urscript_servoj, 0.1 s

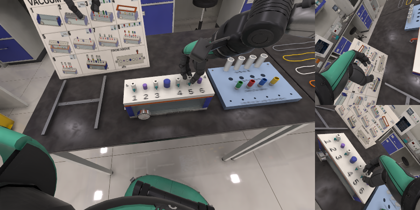R joints 110 38 -95 118 75 -56 39, 459 29 944, 1 2 -100, 67 74 2, 9, tips 16 33 125, 24 58 125, 6 56 125, -10 43 56, -22 42 51. L joints 138 80 -103 104 99 -75 5, 507 351 1087, 0 0 -100, -94 34 0, 36, tips 15 -21 124, 24 -72 125, 7 -73 125, -10 -40 66, -22 -39 59. Torso joints 196. Base. Head 17 46. Camera 153 24 1231, 52 21 -83, 29 -96 -5
servoj([1.9208, 0.6643, -1.6561, 2.0521, 1.3031, -0.9722, 0.6809]) # right
rq_move(231) # right
set_thumb([0.016, 0.033, 0.125]) # right
set_index([0.024, 0.058, 0.125]) # right
set_middle([0.006, 0.056, 0.125]) # right
set_ring([-0.010, 0.043, 0.056]) # right
set_little([-0.022, 0.042, 0.051]) # right
servoj([2.4105, 1.4018, -1.7906, 1.8131, 1.7297, -1.3093, 0.0878]) # left
rq_move(159) # left
set_thumb([0.015, -0.021, 0.124]) # left
set_index([0.024, -0.072, 0.125]) # left
set_middle([0.007, -0.073, 0.125]) # left
set_ring([-0.010, -0.040, 0.066]) # left
set_little([-0.022, -0.039, 0.059]) # left
set_torso([0.196])
set_base([0.000, 0.000, 0.0000])
set_head([0.3004, 0.7999])

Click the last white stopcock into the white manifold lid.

rq_move(216) # right
set_thumb([0.016, 0.030, 0.125]) # right
set_index([0.024, 0.062, 0.125]) # right
set_middle([0.006, 0.062, 0.125]) # right
set_ring([-0.010, 0.043, 0.055]) # right
set_little([-0.021, 0.041, 0.051]) # right
set_little([-0.021, -0.040, 0.059]) # left
